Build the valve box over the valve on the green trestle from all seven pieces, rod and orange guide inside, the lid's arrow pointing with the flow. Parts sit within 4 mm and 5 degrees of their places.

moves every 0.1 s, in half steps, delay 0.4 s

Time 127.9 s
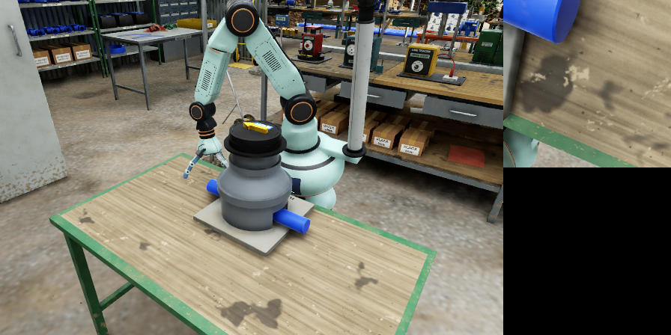C530 R466672539514598486432520571142t500391627i595554629m405555629e494531540

R515518484
R511514487
R512512489
R510510491
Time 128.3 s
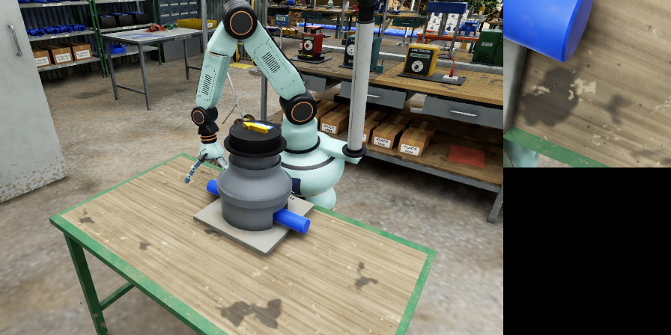C530 R468676536513598486432519571142t500391627i595554629m405555629e492532539

hold
R503502497t500499498
hold
Rt500498497
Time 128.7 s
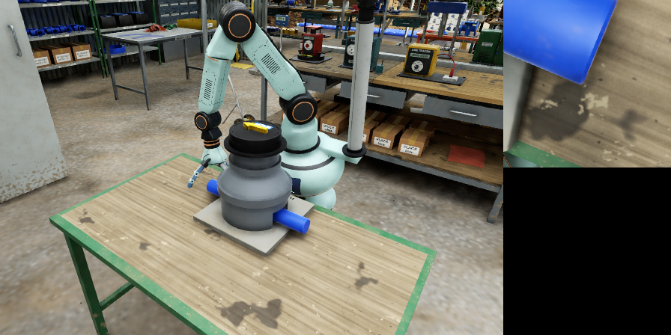C530 R471679533513598486432519571142t500392628i595554629m405555629e490534536

R504498499t500496497
R507498502t500495496
R510498506
R512498507t500495495
R513498509
R513498509500498498500t500494495
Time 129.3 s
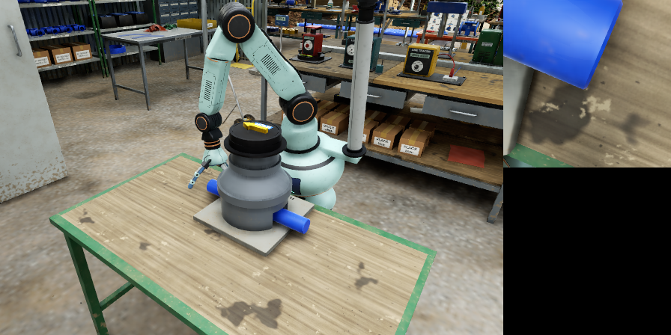C530 R471679533513598486432519571142t500394629i595554629m405555629e490535536

R515498511
Rt500493494
hold
hold
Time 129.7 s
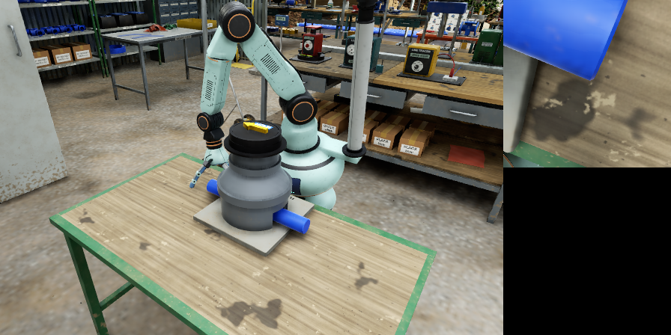C530 R473679534513598487433518572142t500393629i595554629m405555629e490534536

R510498508t500493493
R513498511
R515498513
R515498513t500494493
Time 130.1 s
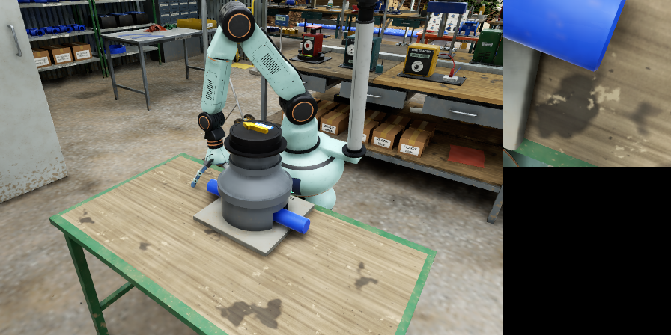C530 R474679535513598487435518574142t500392628i595554629m405555629e490534537

R515496511t500494493
hold
hold
hold
